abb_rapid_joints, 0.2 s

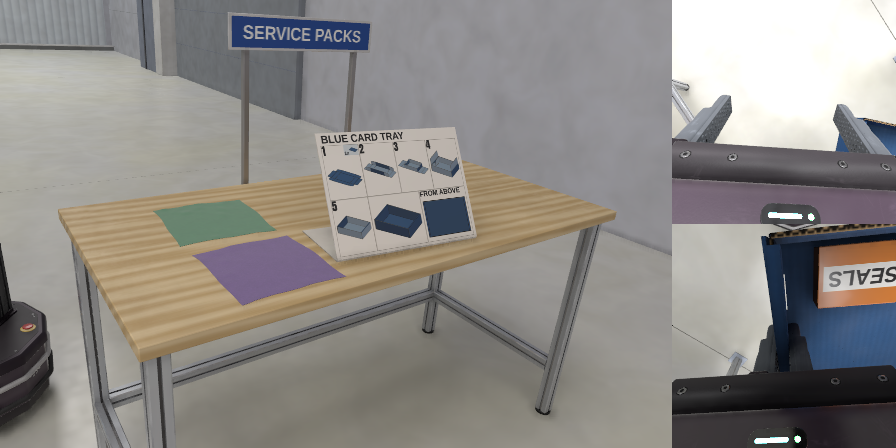R joints -7 1 -13 110 -2 -102 -157, 400 -144 74, 0 0 -100, 14 99 0, 9. L joints 7 -3 -5 108 45 -84 -41, 550 238 174, 50 0 -87, 0 -100 -1, 109. Torso joints 845. Base. Camera 1469 1240 533, -93 -1 -37, -3 100 7
T_ROB_R: MoveAbsJ [-7.1,1.0,-13.0,109.5,-2.3,-102.5,-156.6], vmax, fine, tool0;
T_ROB_R: g_MoveTo 9.0;
T_ROB_L: MoveAbsJ [6.8,-2.7,-4.9,108.4,45.0,-83.6,-41.5], vmax, fine, tool0;
T_ROB_L: g_MoveTo 108.6;
Set_torso [845.5];
Set_base [0.0,0.0,0.0];

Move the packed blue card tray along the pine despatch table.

T_ROB_R: MoveAbsJ [-7.3,0.4,-12.4,109.7,-2.4,-102.4,-157.3], vmax, fine, tool0;
T_ROB_R: g_MoveTo 0.0;
T_ROB_L: MoveAbsJ [6.8,-2.7,-4.8,108.4,44.9,-83.5,-41.6], vmax, fine, tool0;
Set_base [52.5,-8.8,7.1];
